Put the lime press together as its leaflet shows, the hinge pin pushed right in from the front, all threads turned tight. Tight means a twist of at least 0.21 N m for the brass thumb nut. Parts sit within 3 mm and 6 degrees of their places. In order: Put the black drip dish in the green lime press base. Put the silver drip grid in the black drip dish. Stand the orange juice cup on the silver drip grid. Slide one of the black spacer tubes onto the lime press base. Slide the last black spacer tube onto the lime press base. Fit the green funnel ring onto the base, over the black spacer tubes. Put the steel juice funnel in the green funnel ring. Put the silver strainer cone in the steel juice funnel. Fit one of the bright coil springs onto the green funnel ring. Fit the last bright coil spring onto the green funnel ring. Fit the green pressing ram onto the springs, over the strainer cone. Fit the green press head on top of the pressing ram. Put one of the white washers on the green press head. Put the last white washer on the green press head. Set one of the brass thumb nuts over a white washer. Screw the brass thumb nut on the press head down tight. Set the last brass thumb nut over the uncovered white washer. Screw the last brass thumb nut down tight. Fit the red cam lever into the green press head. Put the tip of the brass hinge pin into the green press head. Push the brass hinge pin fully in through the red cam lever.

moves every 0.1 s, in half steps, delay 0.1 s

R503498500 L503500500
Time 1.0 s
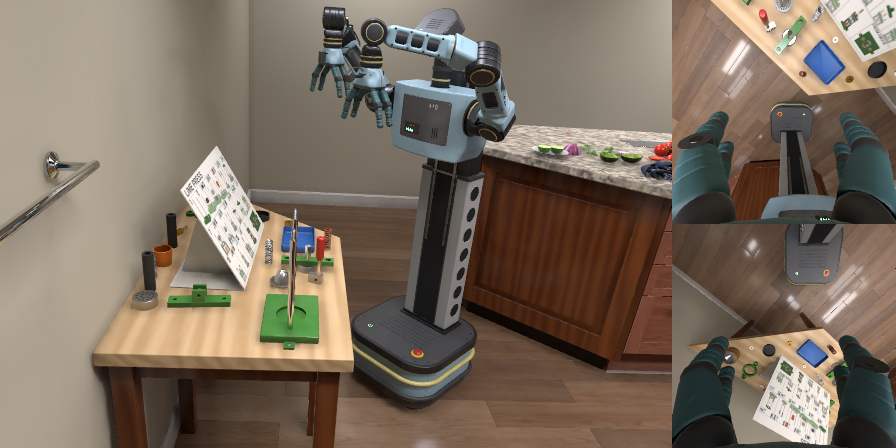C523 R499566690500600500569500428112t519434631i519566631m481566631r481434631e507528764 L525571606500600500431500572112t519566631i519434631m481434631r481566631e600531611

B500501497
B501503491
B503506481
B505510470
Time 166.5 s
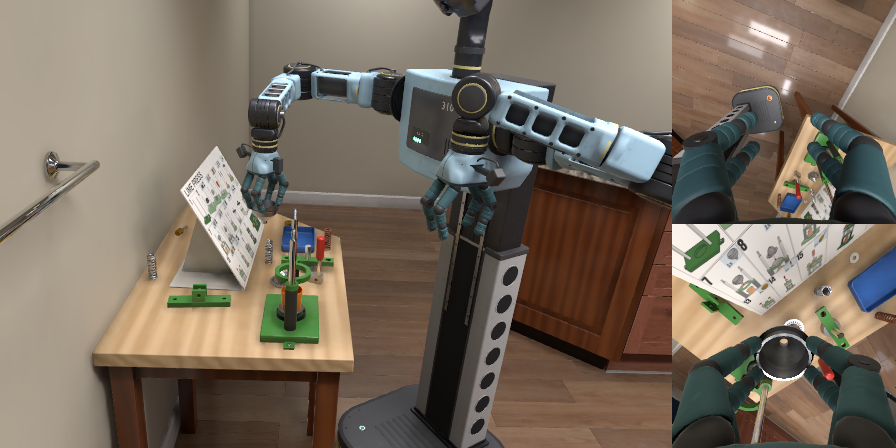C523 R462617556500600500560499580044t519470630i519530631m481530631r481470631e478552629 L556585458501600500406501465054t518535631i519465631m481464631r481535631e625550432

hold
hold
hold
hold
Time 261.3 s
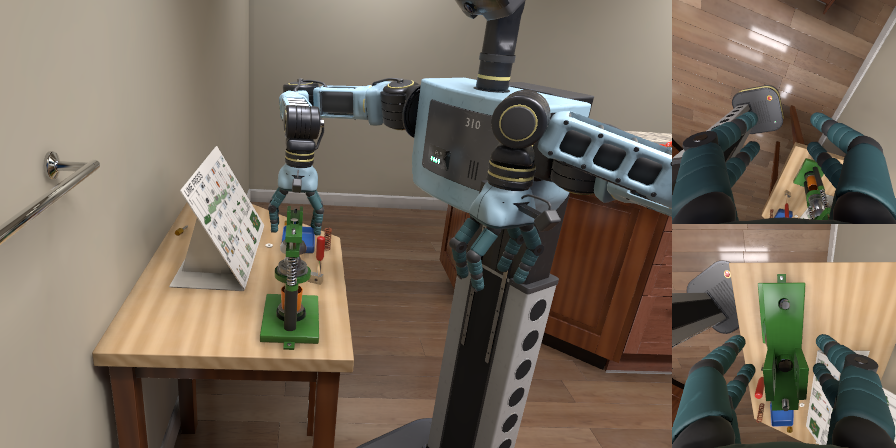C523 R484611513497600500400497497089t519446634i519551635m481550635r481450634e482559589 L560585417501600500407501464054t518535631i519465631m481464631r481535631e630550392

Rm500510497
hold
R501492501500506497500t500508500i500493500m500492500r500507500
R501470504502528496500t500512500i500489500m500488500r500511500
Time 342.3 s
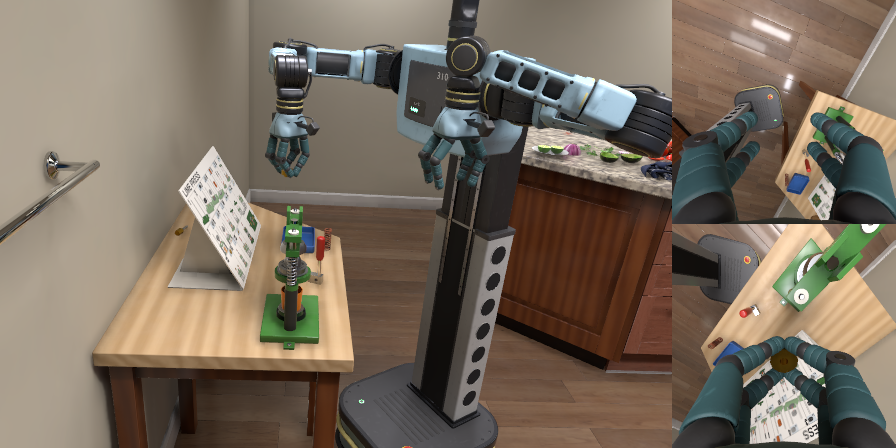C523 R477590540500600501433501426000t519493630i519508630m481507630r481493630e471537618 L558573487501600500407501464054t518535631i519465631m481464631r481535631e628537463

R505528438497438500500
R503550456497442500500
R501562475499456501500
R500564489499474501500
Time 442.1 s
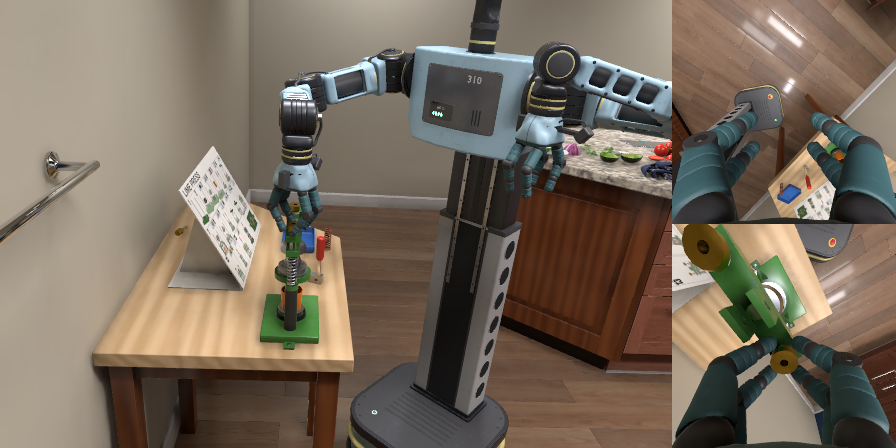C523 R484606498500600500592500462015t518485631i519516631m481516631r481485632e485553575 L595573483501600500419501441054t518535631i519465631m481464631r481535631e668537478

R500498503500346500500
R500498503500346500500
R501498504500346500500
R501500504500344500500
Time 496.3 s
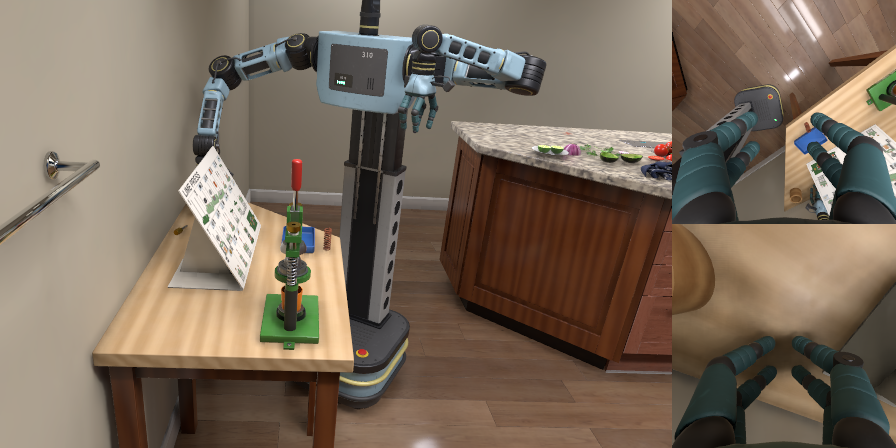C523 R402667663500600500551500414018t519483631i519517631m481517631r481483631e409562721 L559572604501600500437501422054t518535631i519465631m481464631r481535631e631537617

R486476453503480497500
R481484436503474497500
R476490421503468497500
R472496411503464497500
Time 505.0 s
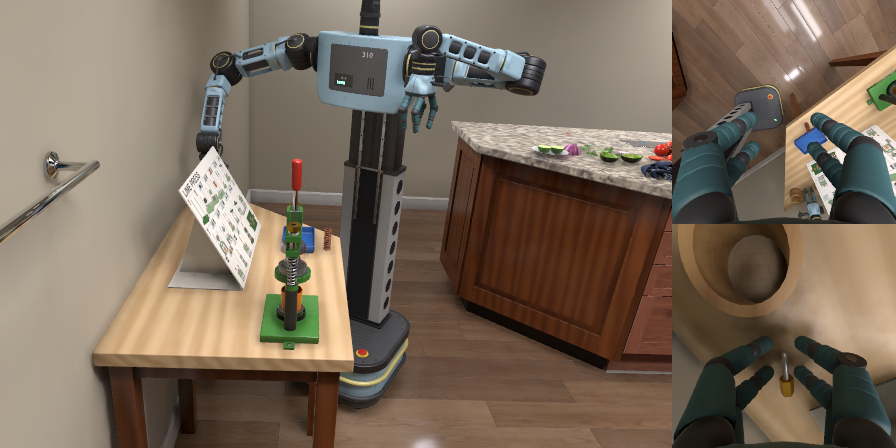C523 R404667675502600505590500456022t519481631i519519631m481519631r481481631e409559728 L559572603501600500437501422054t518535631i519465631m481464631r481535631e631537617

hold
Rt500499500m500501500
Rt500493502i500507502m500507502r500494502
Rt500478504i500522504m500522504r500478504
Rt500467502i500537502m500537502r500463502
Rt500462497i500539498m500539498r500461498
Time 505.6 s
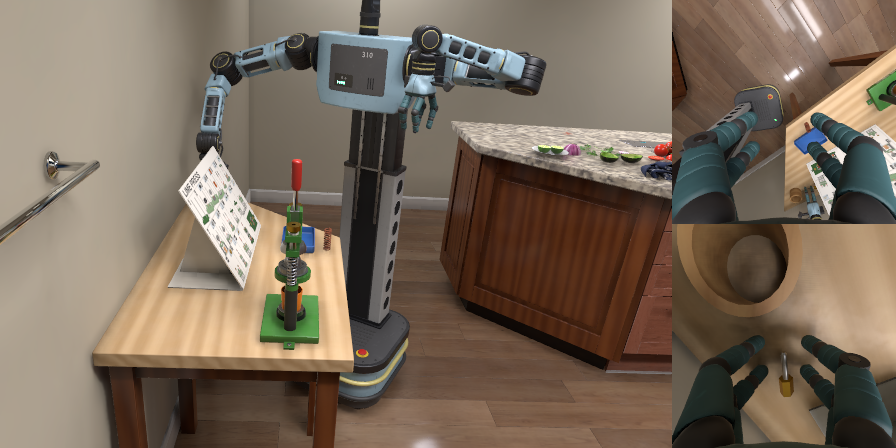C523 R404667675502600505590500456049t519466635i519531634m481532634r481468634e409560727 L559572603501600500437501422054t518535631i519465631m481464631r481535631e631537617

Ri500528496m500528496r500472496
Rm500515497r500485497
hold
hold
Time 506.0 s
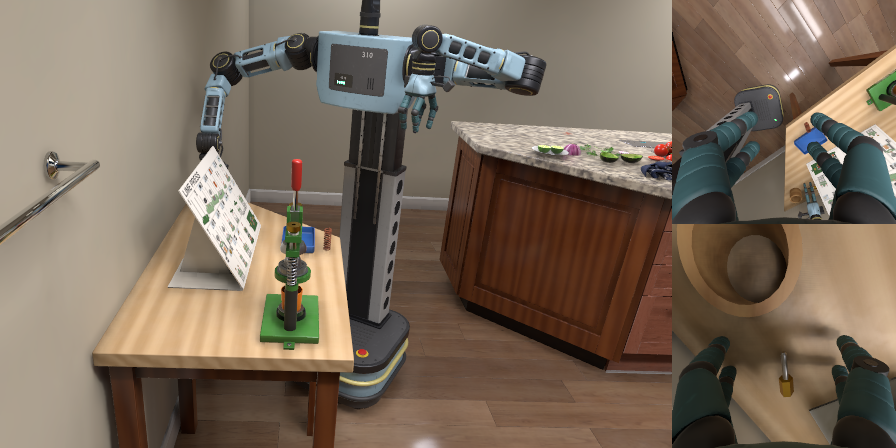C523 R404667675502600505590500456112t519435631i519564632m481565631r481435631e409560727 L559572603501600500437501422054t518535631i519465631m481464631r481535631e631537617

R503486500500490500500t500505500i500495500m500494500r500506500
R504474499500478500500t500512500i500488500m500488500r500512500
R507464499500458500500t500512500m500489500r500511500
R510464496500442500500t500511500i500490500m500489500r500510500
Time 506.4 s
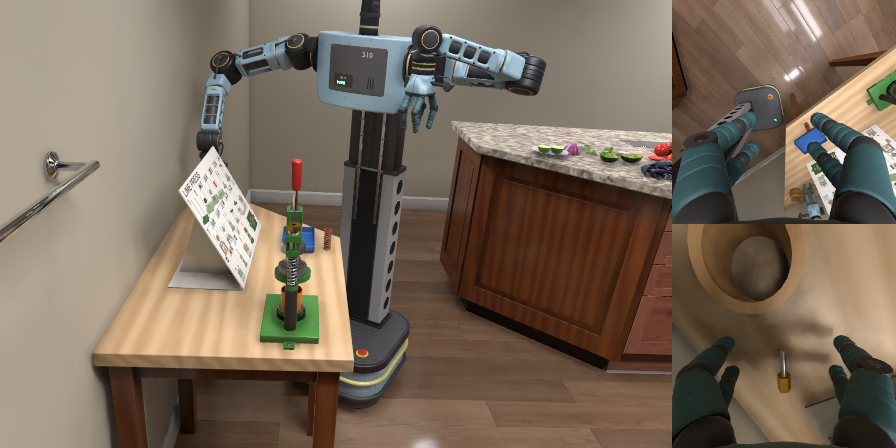C523 R404665675502600505592500461098t519443631i519557632m481558632r481442632e408559728 L559572603501600500437501422054t518535631i519465631m481464631r481535631e631537617

R516466494499428499500t500512498i500490499m500489499r500510499
R519470491499422499500t500512493i500489497m500489497r500510498
R522474488499420499500t500514486i500489492m500489491r500511493
R523478487497420500500t500515484i500485485m500484484r500514486
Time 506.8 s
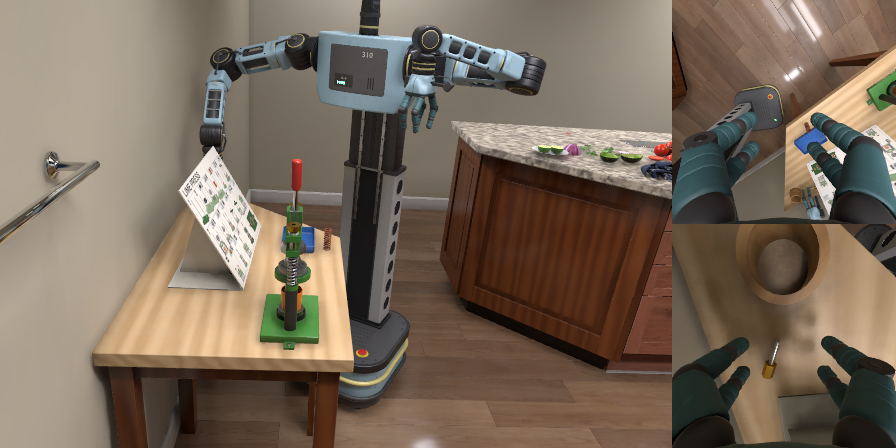C523 R406660674500600505600500498070t519459627i519545630m481545630r481454630e408556730 L559572603501600500437501422054t518535631i519465631m481464631r481535631e631537617

R527480486497420500500t500512487i500485484m500485484r500516483
R529484484497420500500t500509491i500488487m500488487r500513486
R530486483499418499500t500508495i500491490m500492491r500509490
R529488481499418499500t500503498i500492494m500492495r500508494e496496487
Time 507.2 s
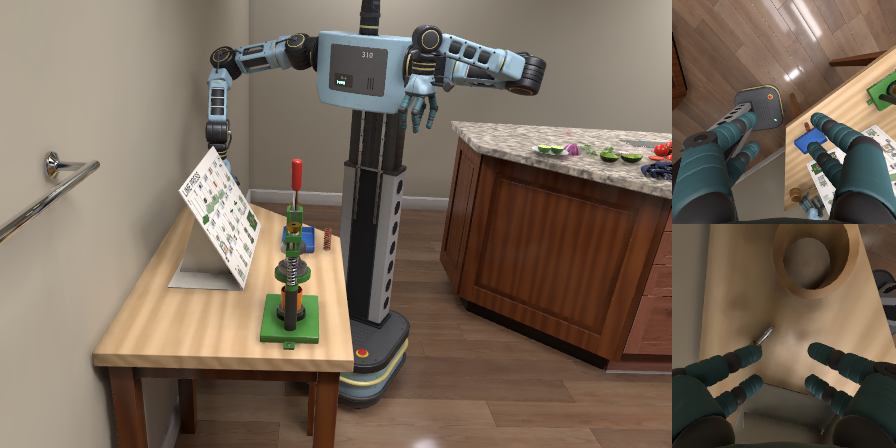C523 R410657671498600504592500540038t519474610i519528613m481528613r481472614e408556730 L559572603501600500437501422054t518535631i519465631m481464631r481535631e631537617

R526490481499418499500t500504500i500493497m500496498r500507497
R522490480499420499500t500503500i500497499m500498499r500502499
R516492479499420499500t500501499m500498499r500502499
R509494481499422499500t500502498i500496498m500495498r500504498
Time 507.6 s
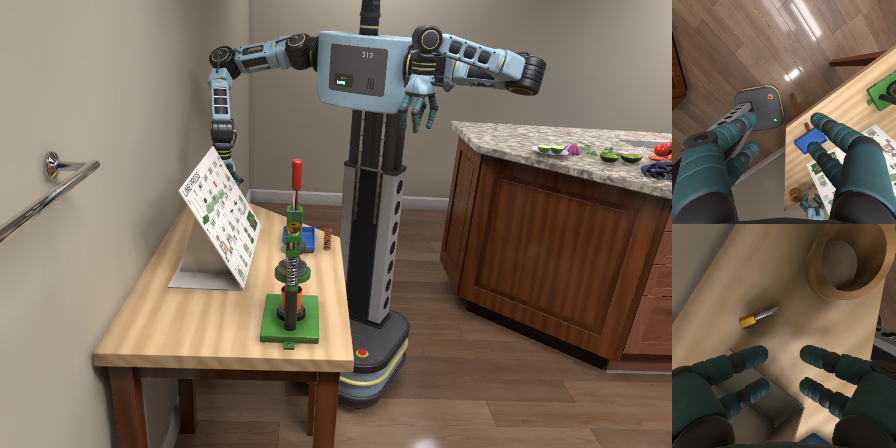C523 R414655668498600502565500576026t519479609i519521609m481523610r481478610e408555728 L559572603501600500437501422054t518535631i519465631m481464631r481535631e631537617

R498498483499420499500t500501500i500499500m500498500r500502500
R488500487499420499500i500499500r500501500
R478504491499420499500t500500501
R472504493499420499500
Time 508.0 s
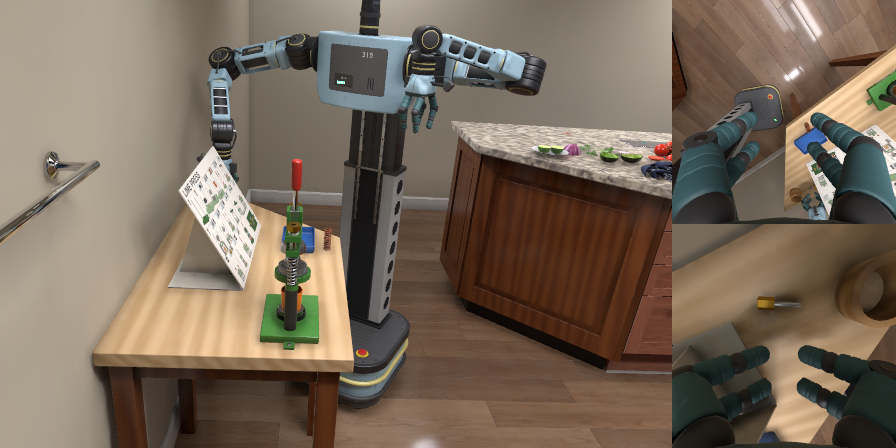C523 R413655665498600501528500596024t519480609i519520609m481520609r481480609e407556727 L559572603501600500437501422054t518535631i519465631m481464631r481535631e631537617

R468506497500420500500
R466508499500420500500
R465510500500418500500
R466512499499418499500
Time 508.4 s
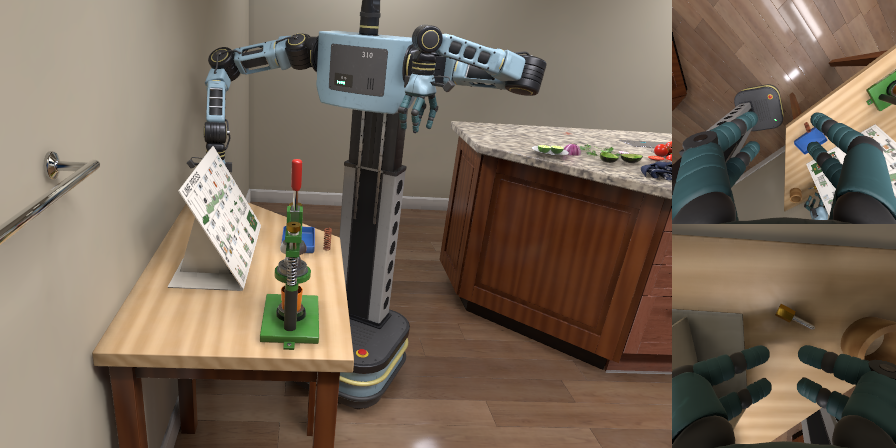C523 R408656664498600500485500599024t519480609i519520609m481520609r481480609e407556726 L559572603501600500437501422054t518535631i519465631m481464631r481535631e631537617

R467514500499418499500
R470516500499420499500
R472518502501420499500
R474522502501420499500
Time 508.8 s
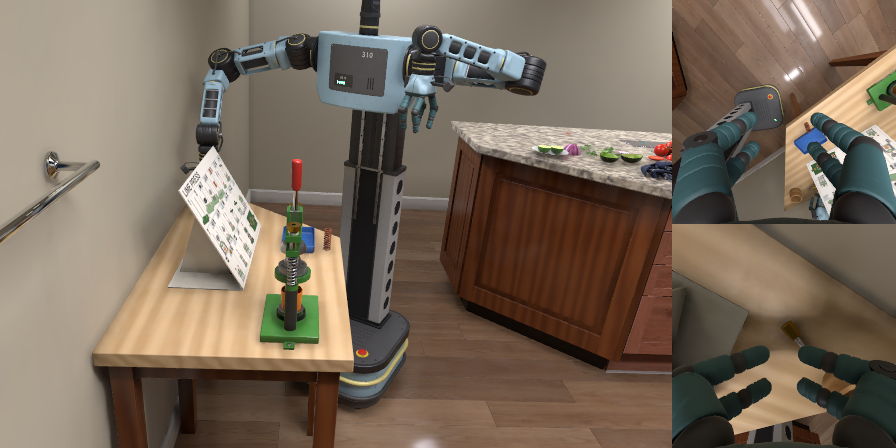C523 R403659664499600499444500583024t519480609i519520609m481520609r481480609e407556725 L559572603501600500437501422054t518535631i519465631m481464631r481535631e631537617

R479526501501418499500e499508479
R484530501500422500500e500508476
R489536500500436500500e501512475
R491540502500454500500
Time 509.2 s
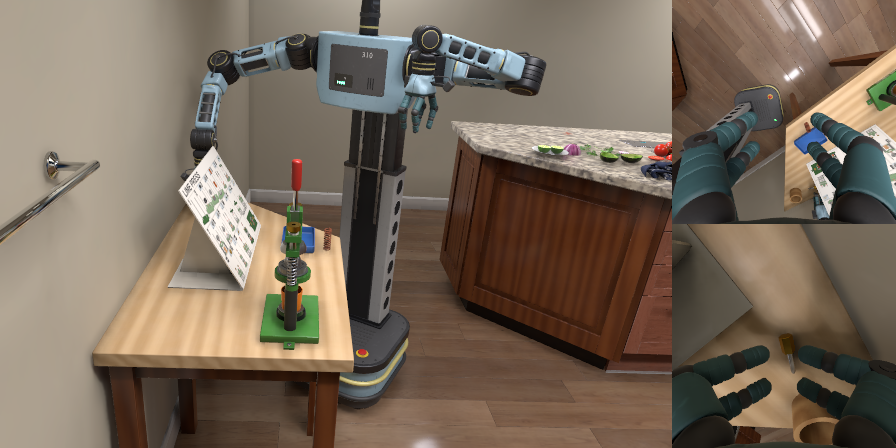C523 R400663664500600500415500552024t519480609i519520609m481520609r481480609e407558722 L559572603501600500437501422054t518535631i519465631m481464631r481535631e631537617

R497538503500472500500
R499528501
R501518501
hold
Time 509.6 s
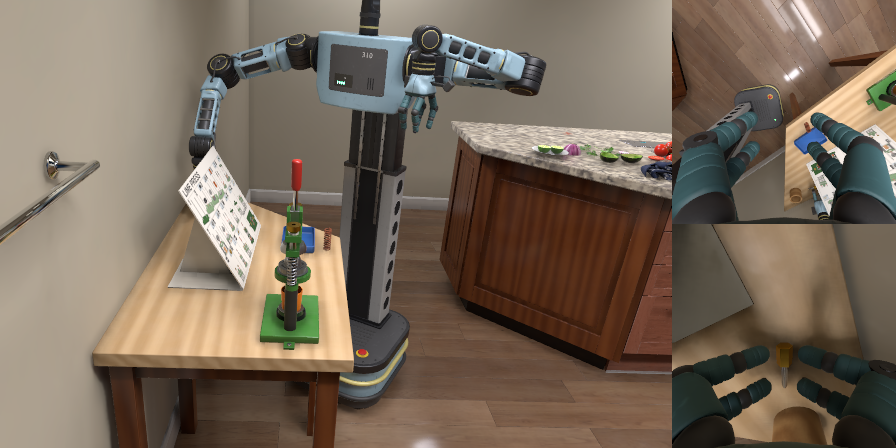C523 R399669664500600501407500538024t519480609i519520609m481520609r481480609e408561719 L559572603501600500437501422054t518535631i519465631m481464631r481535631e631537617

hold
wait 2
R501502501
R500506503
R500510503499502501500
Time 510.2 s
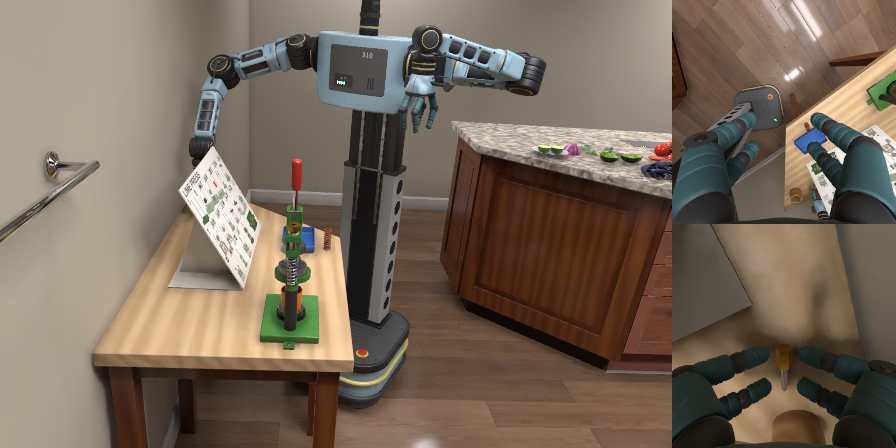C523 R399670664500600500407500538024t519480609i519520609m481520609r481480609e408561718 L559572603501600500437501422054t518535631i519465631m481464631r481535631e631537617

R500514503
R500514503
R501516501
R501514501
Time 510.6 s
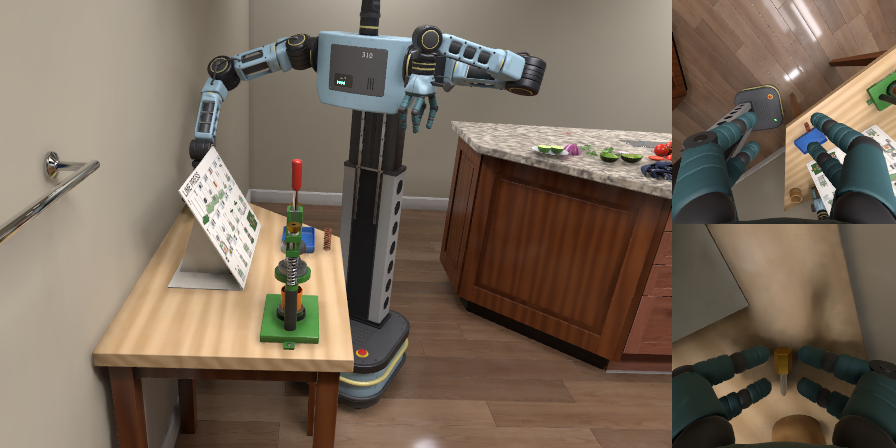C523 R399672664500600500408500538024t519480609i519520609m481520609r481480609e408562717 L559572603501600500437501422054t518535631i519465631m481464631r481535631e631537617

R501516501
R501514501
R501514501
R501514501
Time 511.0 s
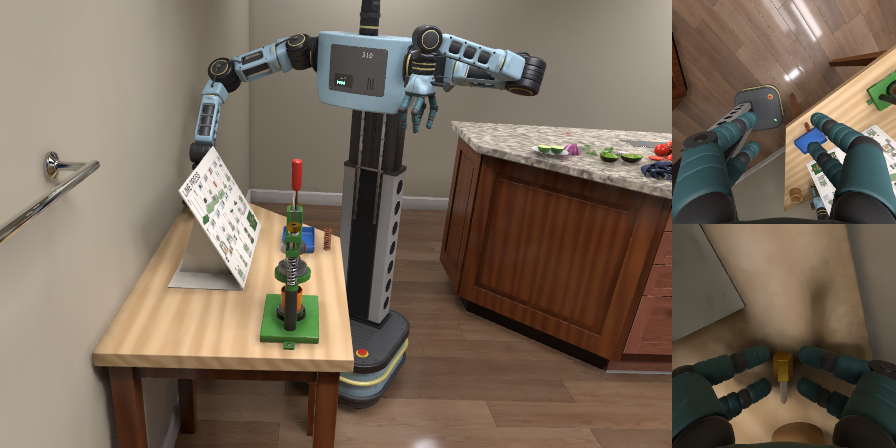C523 R399674664500600500408500538024t519480609i519520609m481520609r481480609e409564716 L559572603501600500437501422054t518535631i519465631m481464631r481535631e631537617

R501514501
R501512501
R501498501
hold
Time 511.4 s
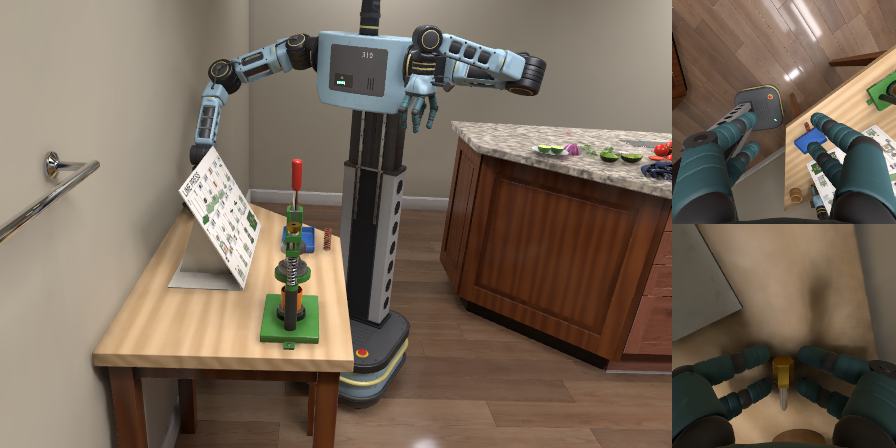C523 R399676664500600500408500538024t519480609i519520609m481520609r481480609e409565715 L559572604501600500437501422054t518535631i519465631m481464631r481535631e631537617

hold
Rt500499500
hold
hold
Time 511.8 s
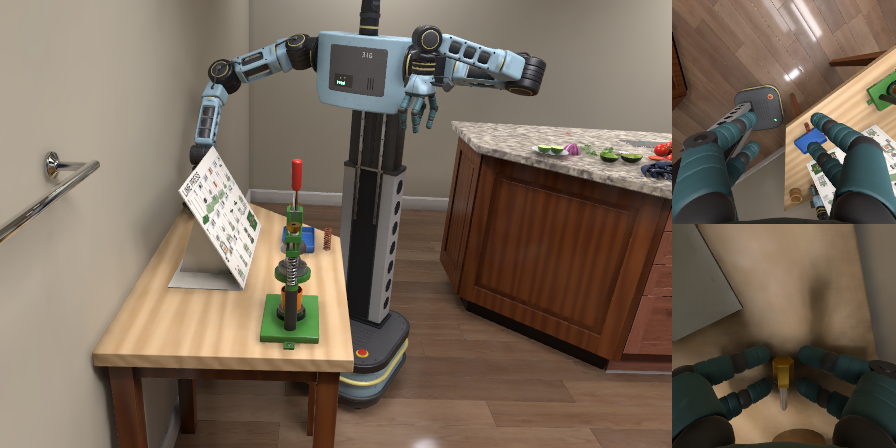C523 R399676664500600500408500538024t519480609i519520609m481520609r481480609e409565716 L559572603501600500437501422054t518535631i519465631m481464631r481535631e631537617

Rt500502500i500498500m500498500r500502500
Rt500505500i500495500m500495500r500505500
Rm500495500
Rt500505500i500495500m500495500r500505500
Rt500505500i500495500m500495500r500505500
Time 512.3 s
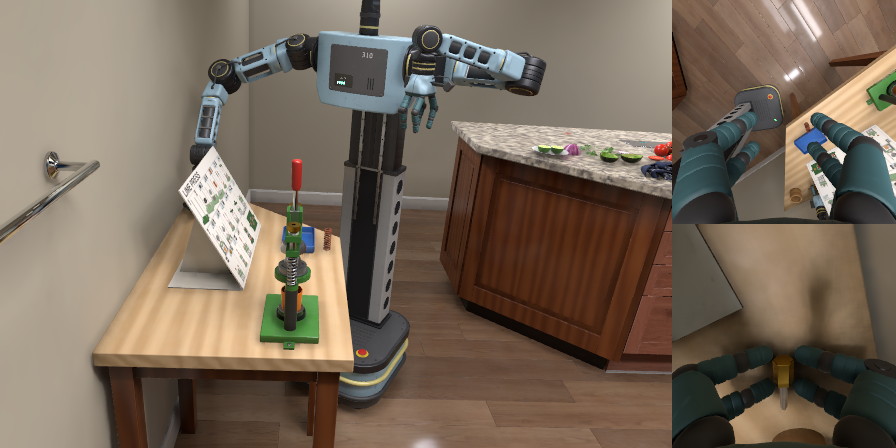C523 R399676664500600500408500538017t519484609i519516609m481517609r481484609e409565716 L559572603501600500437501422054t518535631i519465631m481464631r481535631e631537617

Rt500505500i500495500m500495500r500505500
Rt500505500i500495500m500495500r500505500
Rt500501500i500495500m500495500r500505500
Rt500499500i500495500m500495500r500499500
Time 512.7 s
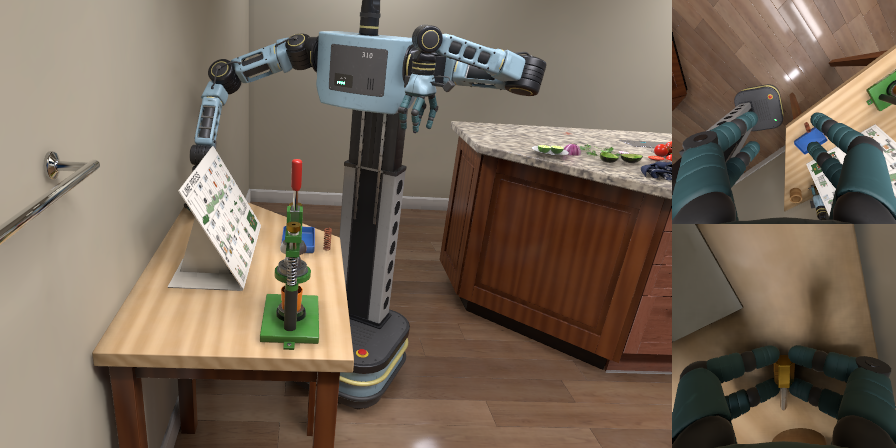C523 R399676664500600500408500538006t519489609i519511609m481511609r481489609e409565716 L559572603501600500437501422054t518535631i519465631m481464631r481535631e631537617

Ri500495500m500500499r500499500
Rt500501500i500499500m500499499r500502499
Rt500503498i500498498m500496497r500505497
Rt500504497i500497496m500494496r500507496
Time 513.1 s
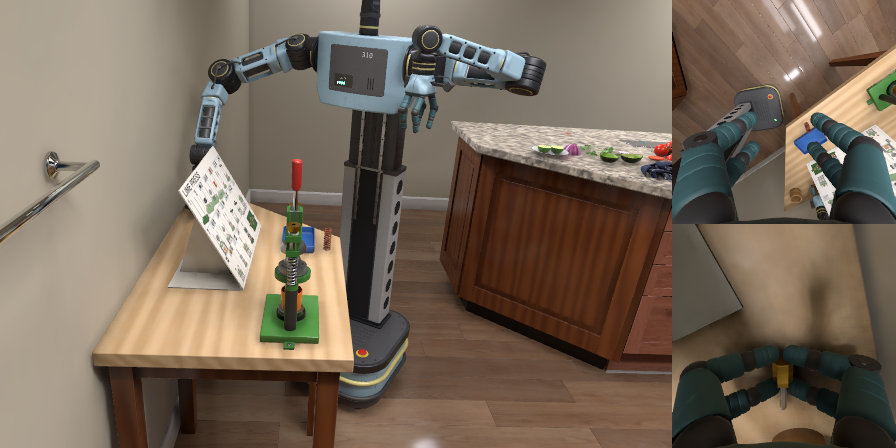C523 R399676664500600500408500538003t519489609i519507609m481510610r481489609e409565716 L559572603501600500437501422054t518535631i519465631m481464631r481535631e631537617

hold
Rt500502499
Ri500498499
hold
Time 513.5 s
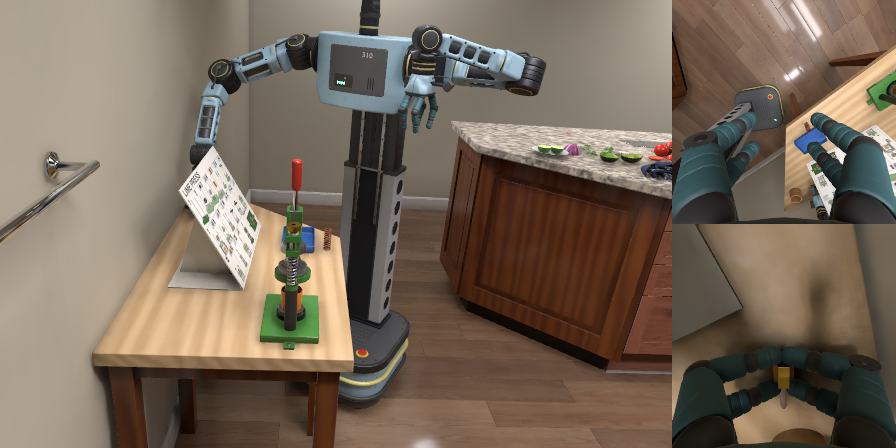C523 R399676664500600500408500538000t519492607i519506607m481509609r481490609e409565716 L559572603501600500437501422054t518535631i519465631m481464631r481535631e631537617

hold
R500484500
R501464501
R502430509
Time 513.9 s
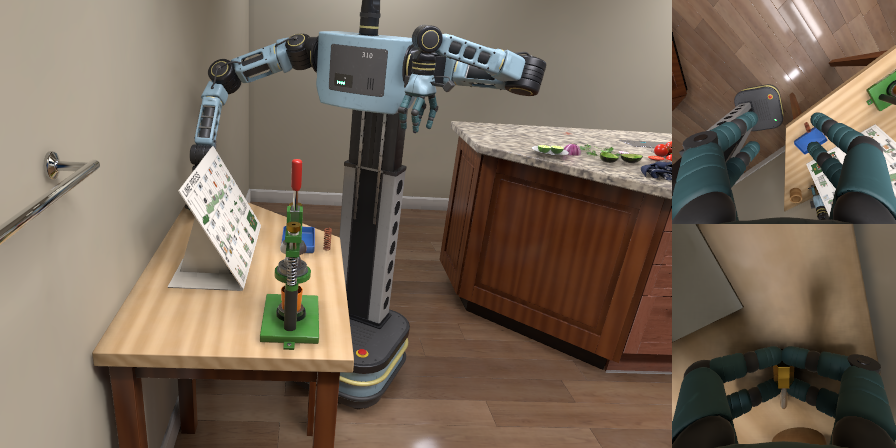C523 R399675664500600500408500538000t519492607i519506607m481509609r481490609e409564716 L559572603501600500437501422054t518535631i519465631m481464631r481535631e631537617

R504400519
R507378529
R510366537
R512362546
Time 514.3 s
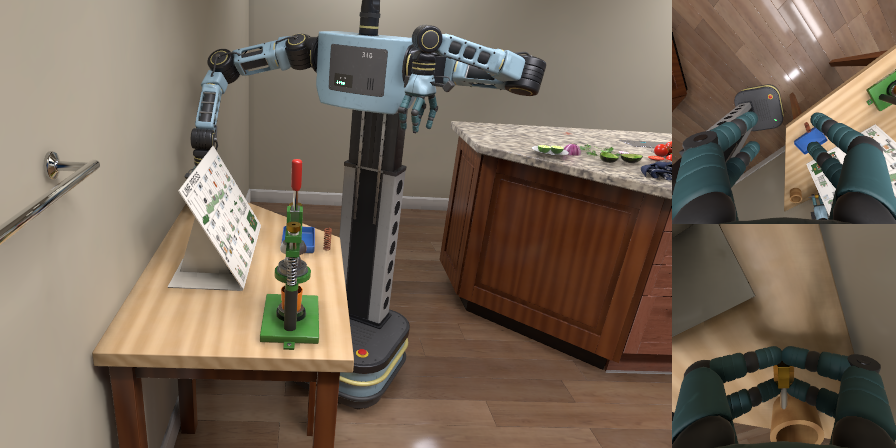C523 R399660667499600499408499538000t519492607i519506607m481509609r481490609e407557723 L559572603501600500437501422054t518535631i519465631m481464631r481535631e631537617

R514362550
R515362554
R516362556
R515364557
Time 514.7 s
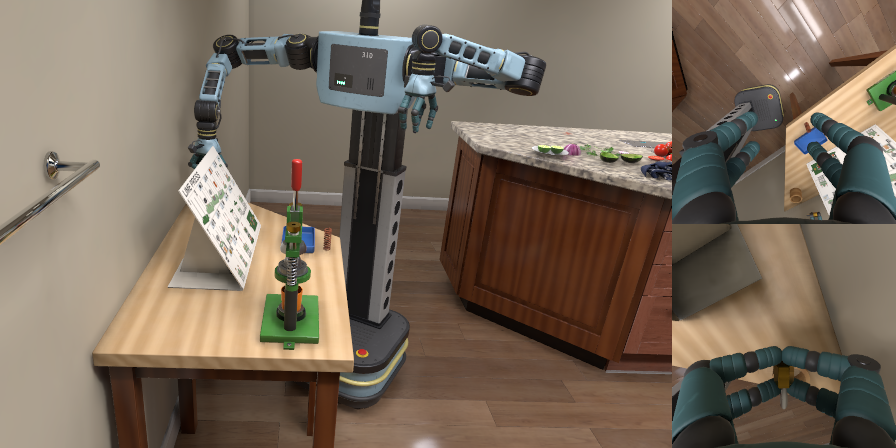C523 R401639674499600499408499538000t519492607i519506607m481509609r481490609e409546738 L559572603501600501437501422054t518535631i519465631m481464631r481535631e631537617

R515364557
R516364559e552460583
R515370554
R514404542
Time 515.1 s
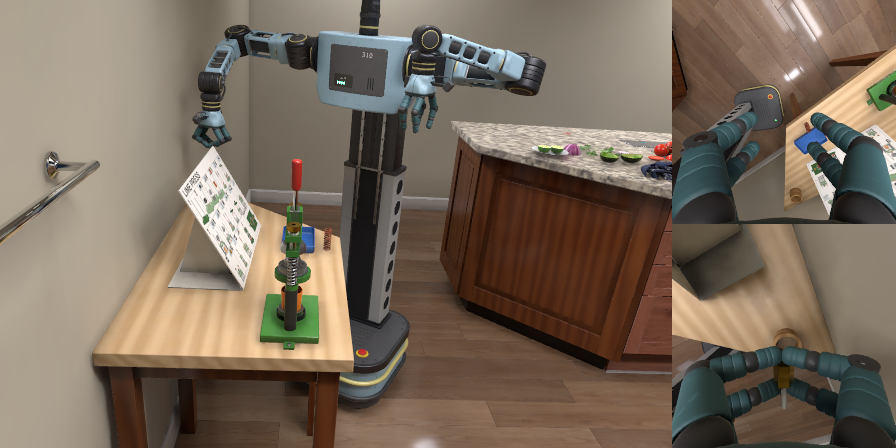C523 R403618683499600499408499538000t519492607i519506607m481509609r481490609e416537753 L559572603501600501437501422054t518535631i519465631m481464631r481535631e631537617

hold
hold
hold
hold
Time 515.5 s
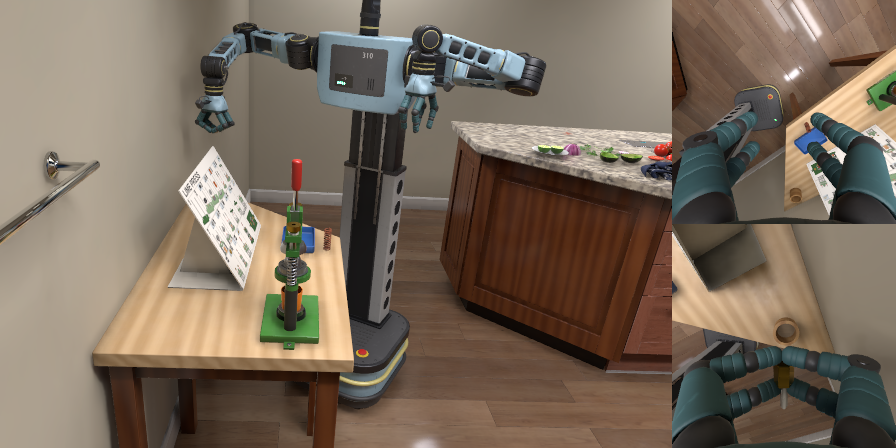C523 R405608687499600499408500538000t519492607i519506607m481509609r481490609e421535759 L559572604501600500437501422054t518535631i519465631m481464631r481535631e631538617

hold
hold
B500505500
R501498501 B500513499
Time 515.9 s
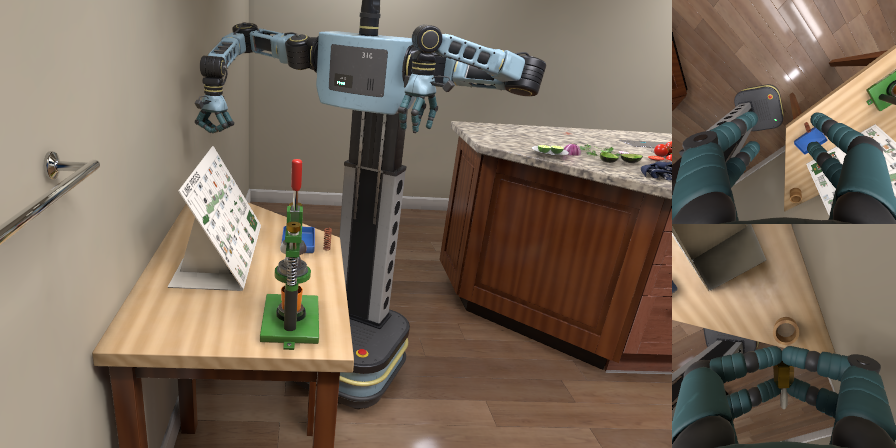C523 R405608687500600500408500538000t519492607i519506607m481509609r481490609e421535759 L559572604501600500437501422054t518535631i519465631m481464631r481535631e631538617

B500524498
B501534497
B501543496
B501551495
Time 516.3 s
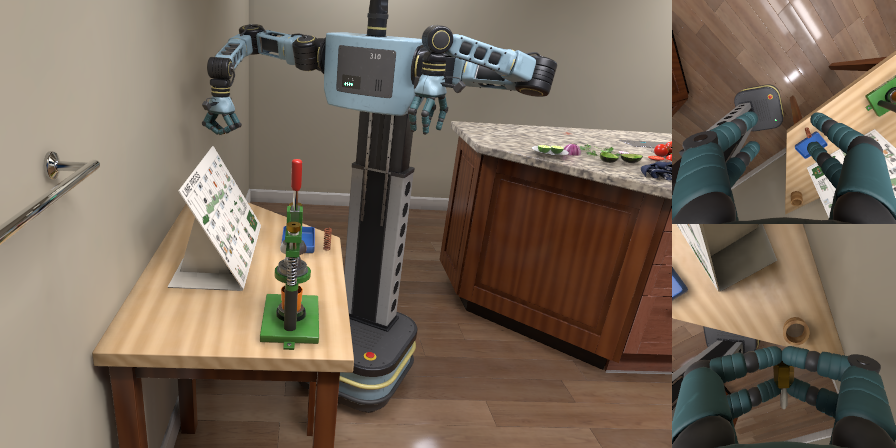C523 R413609683500600500408500539000t519492607i519506607m481509609r481490609e429535756 L567572598501600500437501422054t518535631i519465631m481464631r481535631e639538613

B500557494
B501563494
B501566494
B501569494
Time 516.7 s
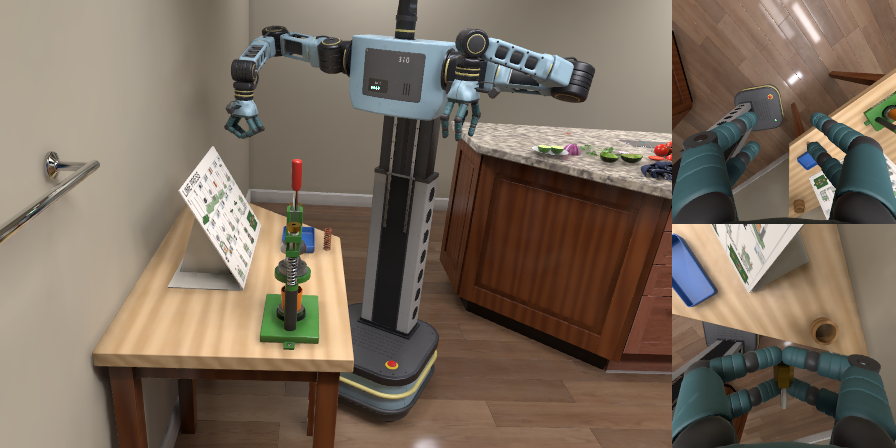C523 R434608673500600500409500540000t519492607i519506607m481509609r481490609e449535746 L587572586501600500436501423054t518535631i519465631m481464631r481535631e657538600

B501570494
B501570494
B501568494
B501564494
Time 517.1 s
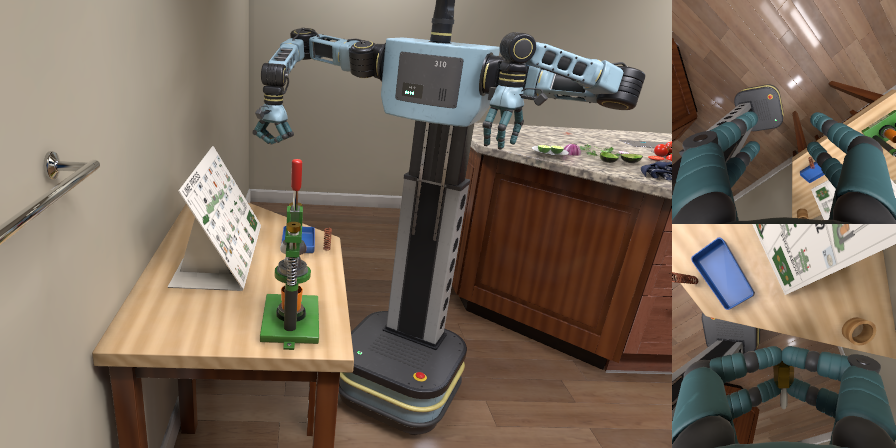C523 R459608660500600500409500542000t519492607i519506607m481509609r481490609e475535734 L610572571501600500434501425054t518535631i519465631m481464631r481535631e680538584

B501559494
B501552495
B501545496
B500536497
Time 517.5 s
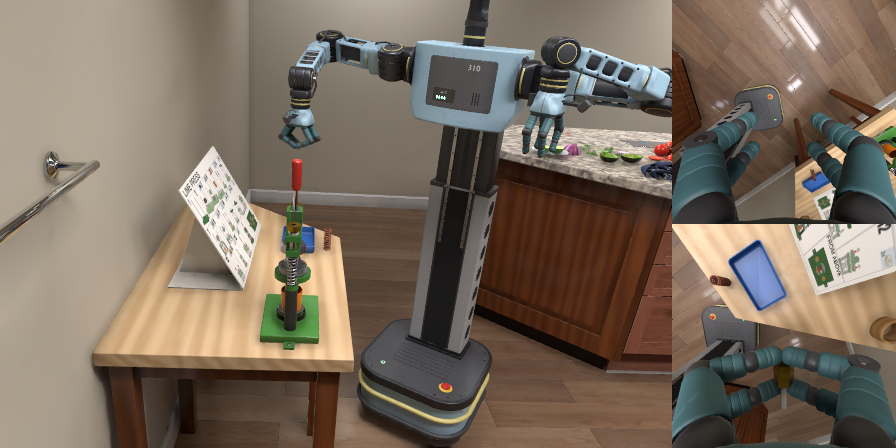C523 R479608650499600500410500543000t519492607i519506607m481509609r481490609e497535723 L629572558500600501433501426054t518535631i519465631m481464631r481535631e699538569

B500526497
B500516498
B501507499
B505502501
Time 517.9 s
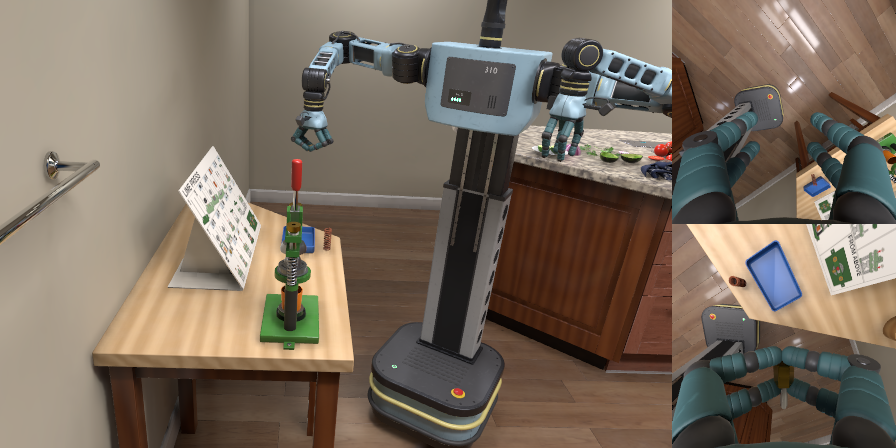C523 R488608646499600500410500544000t519492607i519506607m481509609r481490609e508535718 L637572553500600501433501426054t518535631i519465631m481464631r481535631e709538562

B514501501
B524503502
B533505503
B541506504
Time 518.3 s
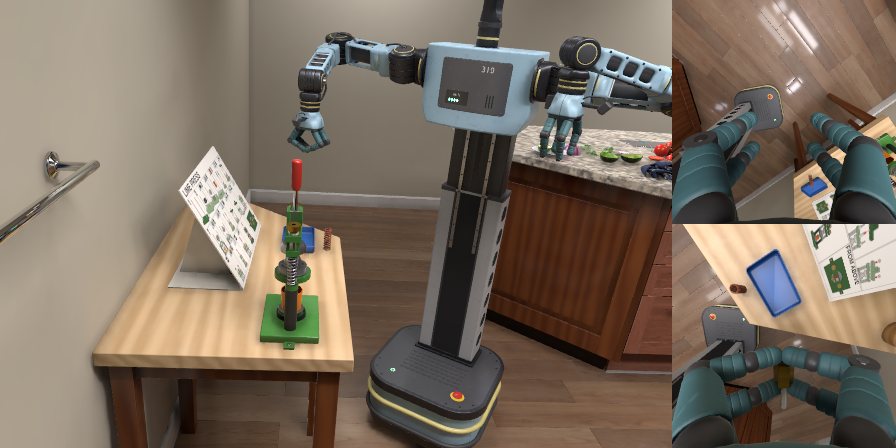C523 R484608641500600499410500544000t519492607i519506607m481509609r481490609e506535713 L634572549501600500433500426054t518535631i519465631m481464631r481535631e707538558

B548507504
B554508504
B559509504
B562509505
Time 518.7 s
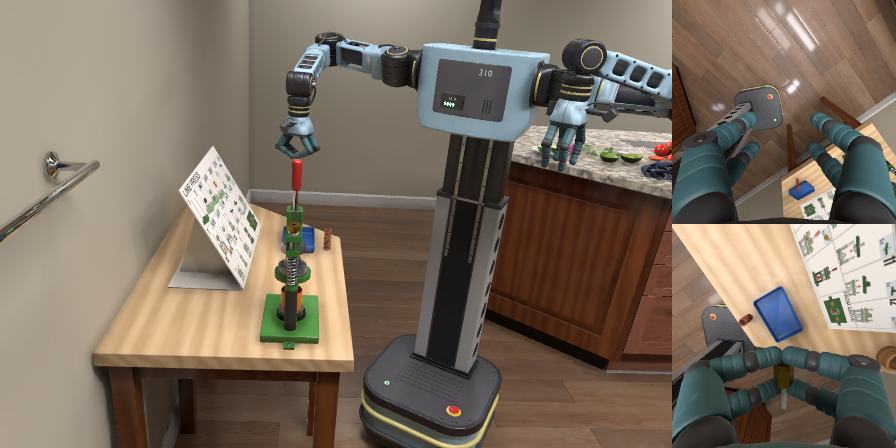C523 R477608619500600500410500543000t519492607i519506607m481509609r481490609e497535694 L627572529501600500434501425054t518535631i519465631m481464631r481535631e701538541

B563509505
B563509505
B562509505
B559508505
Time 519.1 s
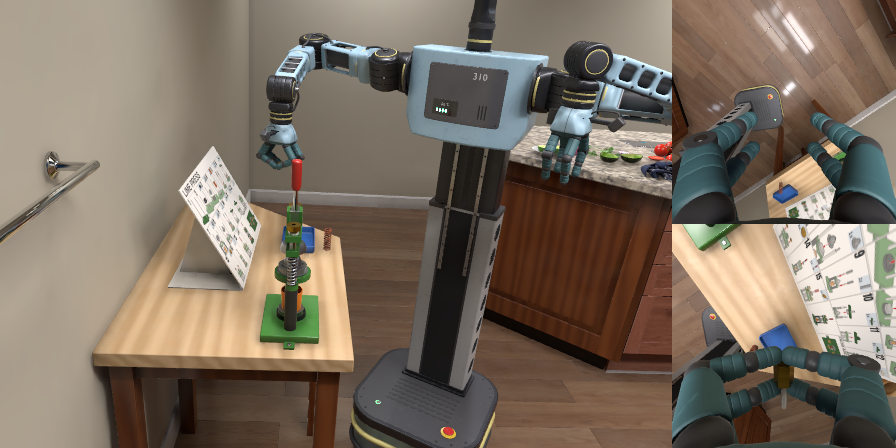C523 R467608593500600500409500541000t519492607i519506607m481509609r481490609e487535668 L618572505501600500435501424054t518535631i519465631m481464631r481535631e692538519

B555508504
B549507504
B542506504
B533505503
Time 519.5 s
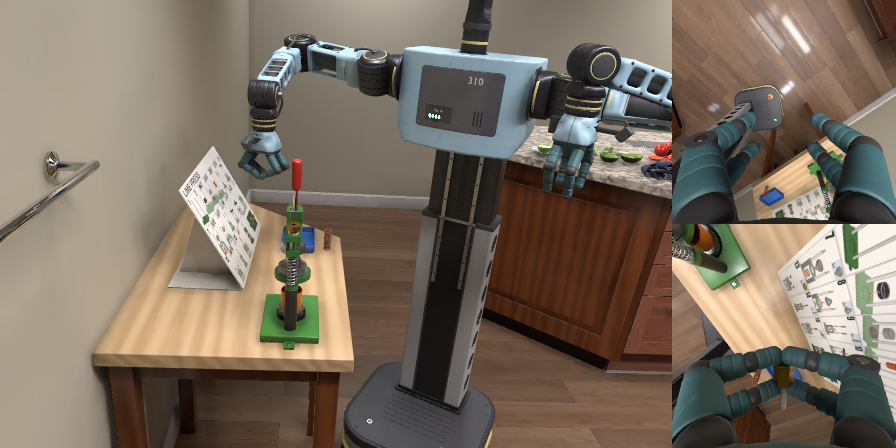C523 R459608570500600500408500540000t519492607i519506607m481509609r481490609e478535646 L611572484501600501436501423054t518535631i519465631m481464631r481535631e685538499

B524504502
B514502501
hold
hold
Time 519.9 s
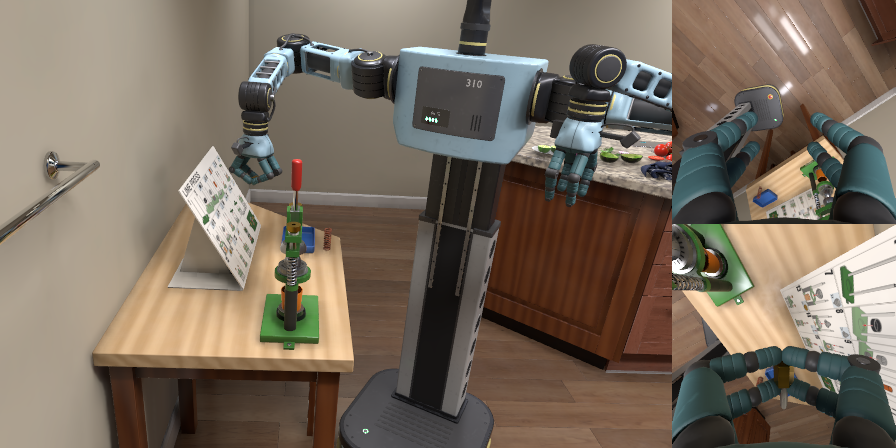C523 R456608561500600500408500540000t519492607i519506607m481509609r481490609e474534635 L609572476501600501436501423054t518535631i519465631m481464631r481535631e682538489

hold
hold
hold
hold
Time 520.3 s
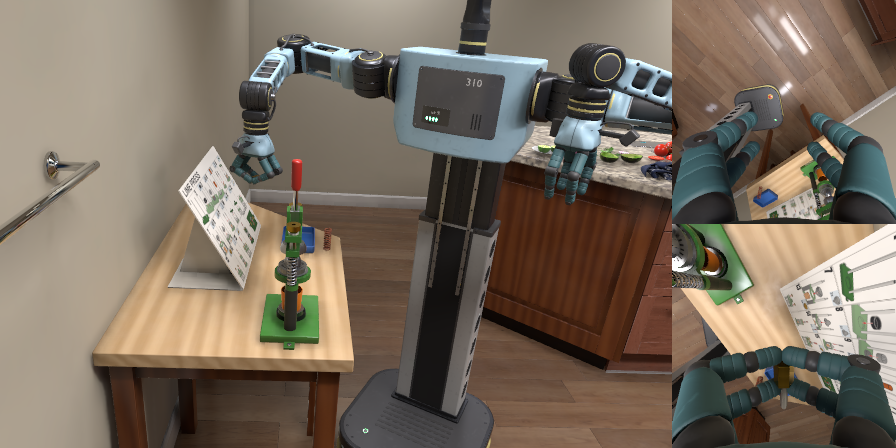C523 R456608562500600500408500540000t519492607i519506607m481509609r481490609e473535635 L609572477501600500436501423054t518535631i519465631m481464631r481535631e682538489

hold
hold
R520476484500482500500
R541452462500464500500
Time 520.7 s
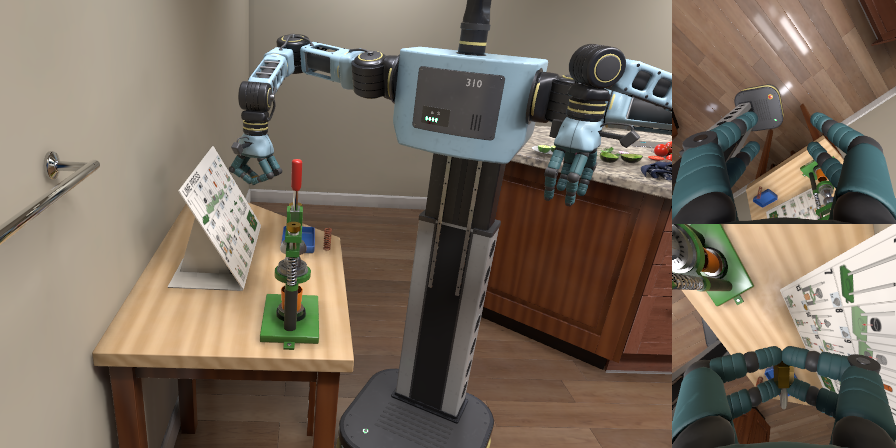C523 R456608562500600500408500540000t519492607i519506607m481509609r481490609e473535634 L609572477501600500436501423054t518535631i519465631m481464631r481535631e681538489

R562426437500444500500
R574412427500432500500
R581406420500426500500
R584402420500424500500
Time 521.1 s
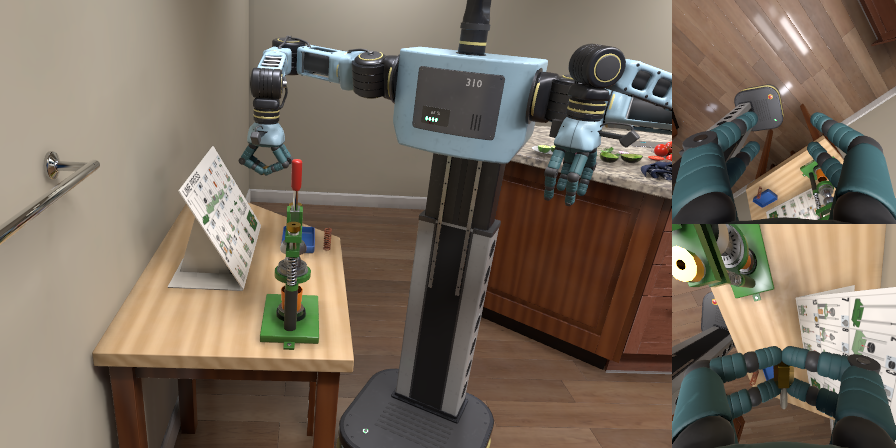C523 R464598553500600500401500512000t519492607i519506607m481509609r481490609e470536630 L609572476501600500436501423054t518535631i519465631m481464631r481535631e681538489

R585402418500422500500
R585400418501422499500
R585402416501422499500
R587406414501422499500e461500351 Le499500501
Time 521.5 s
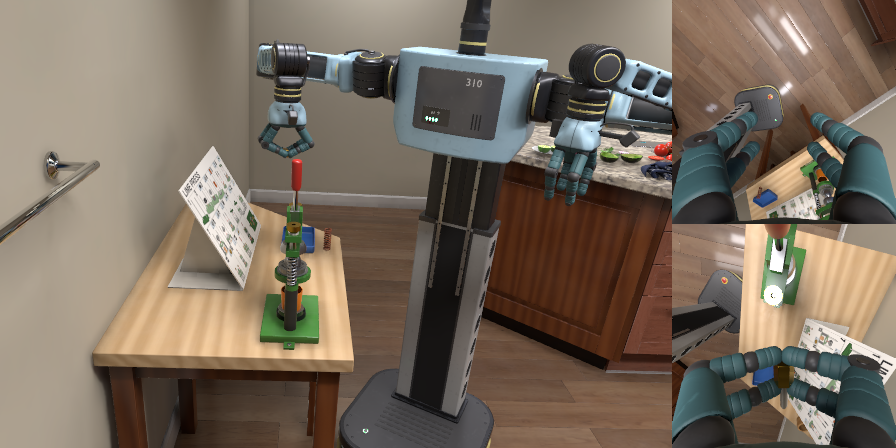C523 R477582540499600500404499471000t519492607i519505607m481509609r481490609e462539616 L609572477501600500436501423054t518535631i519465631m481464631r481535631e681538489

R588414413500424500500
R587426417500428500500
R581446423499436499500
R573470432499444499500e507478390
